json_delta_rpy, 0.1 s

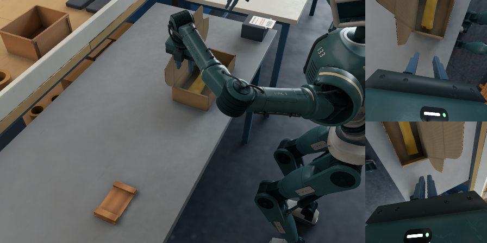R 523 -141 295, 38 1 -93, 93 3 38, 7. L 529 229 245, 6 -21 -97, -100 -4 -6, 36. Base. Camera 41 1148 1046, 33 -61 -72, -88 -47 -1

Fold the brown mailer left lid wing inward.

{"right": {"position": {"x": 13.3, "y": 20.9, "z": 6.0}, "rotation": {"roll": 0.0, "pitch": -1.1, "yaw": -0.3}, "grip": 0.00}, "left": {"position": {"x": 10.4, "y": -0.1, "z": 0.0}, "rotation": {"roll": -0.2, "pitch": -0.1, "yaw": 0.2}}}
